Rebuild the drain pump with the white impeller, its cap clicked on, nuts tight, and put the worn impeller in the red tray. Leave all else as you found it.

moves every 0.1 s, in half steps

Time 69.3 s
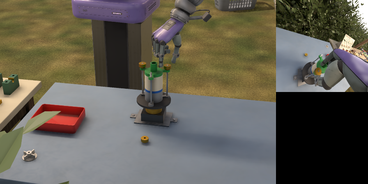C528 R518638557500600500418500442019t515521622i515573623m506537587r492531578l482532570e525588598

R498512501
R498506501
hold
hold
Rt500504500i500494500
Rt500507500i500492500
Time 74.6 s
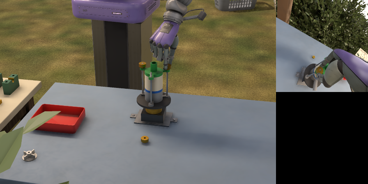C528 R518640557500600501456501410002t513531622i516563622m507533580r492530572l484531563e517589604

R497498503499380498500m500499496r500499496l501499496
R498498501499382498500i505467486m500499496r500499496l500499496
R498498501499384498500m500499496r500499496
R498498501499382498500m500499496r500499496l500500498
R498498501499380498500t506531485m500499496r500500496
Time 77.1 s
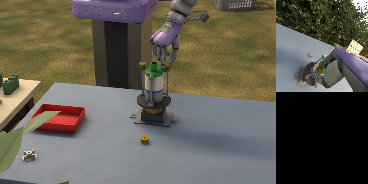C528 R518640557501600500425500434008t515528622i516566623m506536586r491531578l482532570e521589601

R498496499499538502500t500503500i499505500
R498498501t501503499i500499500r500500499
R498498501500498500500t502511496i502490498m500499497r500499496l501500498
R498500499500490500500t503519493i503481495m501498496l502499496
R498498499500478500500t503519493i503481495m501498496r500499496
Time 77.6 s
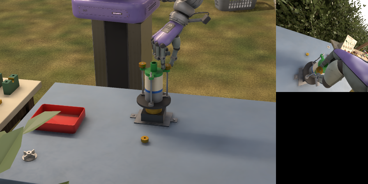C528 R518640557500600500422500438005t515529621i516564622m506535584r491531576l483531567e524590599

R500498500500442500500t502520493m500498496r500499496l502500496
R499498502500406500500m500498496r500499496l502499496
R498498501500386500500m500498496r500499496l501499496
R498498501501384498500i502482495m500499496r500499496l501499496
R498498501499382498500m500499496r500499496
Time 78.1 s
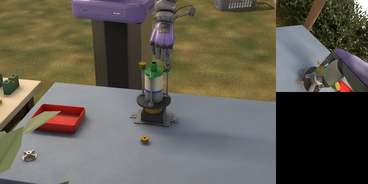C528 R518640557499600501496501400002t516531621i515564622m507532578r492529571l484530561e507589607

R498498501499382498500m500499496r500499496l501500498
R496498501499382498500t500517494i503481495m500499496r500499496l500500498
R496498501499380498500
R498498501501380498500m500500497r500500496l500501499
R498496499501390496500t500512495i503485496
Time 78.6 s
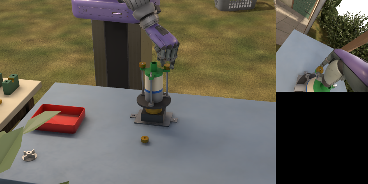C528 R518640557499600500584501446001t517532621i515565623m507532573r492528567l483530558e487589596

R498496499501434496500t500504499i501495499m500500501r500500499l500500501
R498498501501486498500t500499500i500501500r500500502
R499498504502548499500l500499501
R499498504502592501500i500501500r500500501
R499498504500614500500t500499500
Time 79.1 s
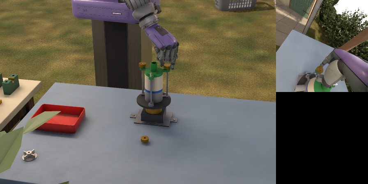C528 R518640557499600501569501428005t516530621i516568623m507531575r492528568l483529559e487589596

R499498502498620499500t501498500i500502500
R499498502498620499500t500497500i499503500
R500496500498620501500
R500496500498620501500t499497500i499501500m500501503r500500503l500501505
R500496500499620502500t499501500m499505512r499503510l499503512
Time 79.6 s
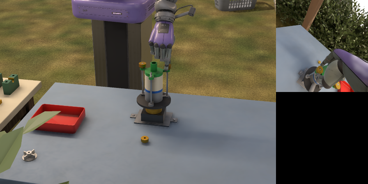C528 R518640557501600500473501404010t516526621i515570623m507532576r492528570l483530561e507589607

R498498499499618502500t499504501i500497500
R498498499499614504500i500496500
R499498502499578504500t499504500i500496500
R500498500501538502500t500499500i500496500
R498498501502510501500t500504499i500498500
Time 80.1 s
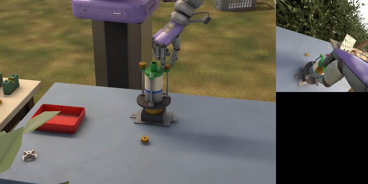C528 R518640557500600500419500442008t514528623i515566623m506536586r491531579l482532570e524590598

R498498501502498501500t501510497i501492499m501499498r500499497l501500499
R498498501500490500500t502517494i502486497m501498496r500499496l501499496
R498498499500478500500t502520493i503483496l502499496
R498498499500442500500m500498496r500499496l502499496
R498498501500406500500t502523492i503480494m500498496r500499496l502500496
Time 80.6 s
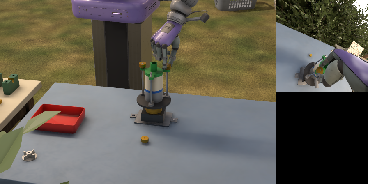C528 R518640557500600501439501421003t514530622i516563622m507534582r491530574l483531565e521589601

R498496501498386499500t504523491m500498496r500499496l501499496
R498498501499382498500t504522492m500499496r500499496l501499496
R498498501499382498500t503521492m500499496r500499496l500499496
R498496501499380498500t502522492i503479494m500499496r500499496
R498496501499380498500t502521492m500499496r500499496
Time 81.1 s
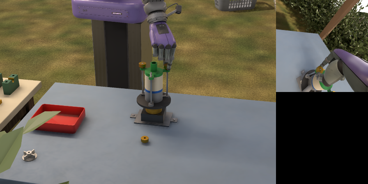C528 R518640557499600500537501407002t515532622i515564623m507532576r492529569l483530559e497589606

R498498501501384498500m500499496r500500496l500501499
R498498499501382498500i504477493r500500496l500501499
R498496499501388496500t502519492i504479494m500500497r500500496l500501499
R498496501501426496500
hold
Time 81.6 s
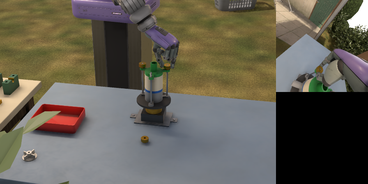C528 R518640557500600499594500465001t515532622i517565623m507532571r492528565l483531557e485589589

R499496504502494499500t501520492i502478493m500501498r500501497
hold
hold
R499496502500506500500t502510497i501489498r500500499
R498496501500518500500t501500500i501500500m500499501r500500501
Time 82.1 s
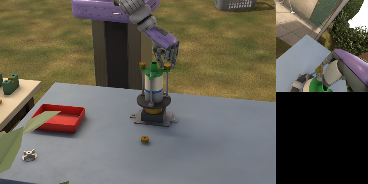C528 R518640557500600500593500463002t514532622i516565623m507533570r492529564l483531556e484589588

R498498501500554500500t501500500i501501500
R498498501499592502500t501499500
R499498504499614502500i500501500
R501498504498618499500t500499500
R501498504498620499500t500496500i500503500
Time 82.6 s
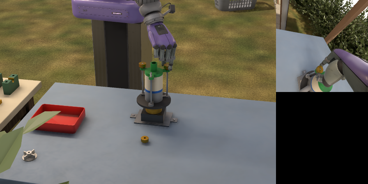C528 R518640557501600501534501406005t514530622i517567623m507532571r492529565l483531557e493589604

R499496502498618501500i500504500
R500496500497618503500i500503500
R500496500497620503500t501504500i498496500m499505516r499502513l499502514
R500498500499618502500t501506500
R498498499499614502500
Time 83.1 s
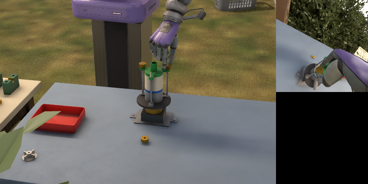C528 R518640557501600500436501423007t514529623i515567623m506536585r491531577l482532569e517589604

R498498499499576502500t500501500i500496500l500501504
R498498499501536502500t502507497i501495499r500500499l501500501
R498498501501510502500t504516494i502487497m501498496r500499496l501499497
R500498500501498502500t504523491i503480495
R500498500500490500500m500498496r500499496l502499496
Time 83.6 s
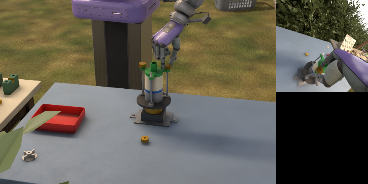C528 R518640557500600500420500440004t512531622i516564622m507535583r491530576l482532567e524590598

R498498499500478500500m500498496r500499496l502500496
R500498500500442500500t506522492m500498496r500499496l502500496
R500498500500406500500t505520493i502485496m500499496r500499496l501499496
R499498502501386498500t505512496i501493498m500499496r500499496l500499496
R499498502501382498500m500499496r500499496l500499496
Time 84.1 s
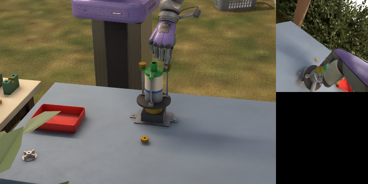C528 R518640557500600501476501403003t514531622i515565623m507533577r491529571l483530561e511589606

R499498502498384499500t504513496i502488498m500499496r500499496
R499496502498382499500t503519493i503480495m500499496r500499496l500500498
R498496501499382498500i503479494m500500496r500500496
R498496499501382498500t501520493i504477494l500501499
R498496501501382498500m500500497r500500497
